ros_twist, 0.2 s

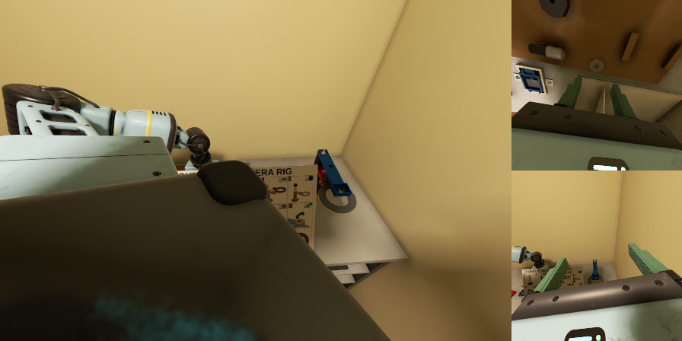R 379 -63 1371, 52 85 -7, 84 -50 20, 110. L 188 537 888, -7 -13 -99, 86 -51 0, 53. Base. Head 57 43. Camera 111 70 1399, 39 61 -69, 84 -54 0

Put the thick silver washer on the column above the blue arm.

right_twist: {linear: {x: 0.000, y: 0.000, z: 0.000}, angular: {x: 0.00, y: 0.00, z: 0.00}}
right_gripper: {position: 0.110}
left_twist: {linear: {x: -0.008, y: 0.002, z: -0.002}, angular: {x: 0.00, y: 0.00, z: 0.00}}
left_gripper: {position: 0.053}
cmd_vel: {linear: {x: 0.000, y: 0.000}, angular: {z: 0.00}}
head: {pan: 0.00, tilt: 0.00}
